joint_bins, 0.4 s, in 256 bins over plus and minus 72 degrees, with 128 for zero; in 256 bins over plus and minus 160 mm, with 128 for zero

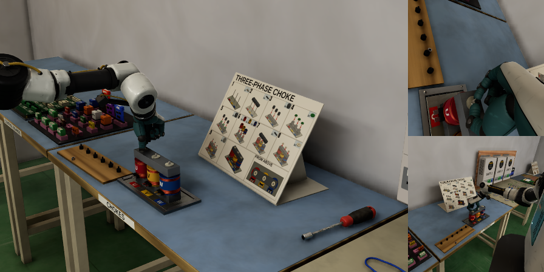R joints 10 56 68 85 -63 -55, 414 -567 102, 0 0 -100, 87 49 0, 0, tips 18 35 106, 19 57 108, 7 44 72, -10 41 64, -21 40 58. Torso joints 447. Base. Camera -654 -1461 663, 78 51 -35, 54 -84 -1

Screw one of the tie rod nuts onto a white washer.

104 133 152 105 158 191 1 128 129 128 128 127 128 128 128 126 128 128 126 128 128 126 128 128 128 128
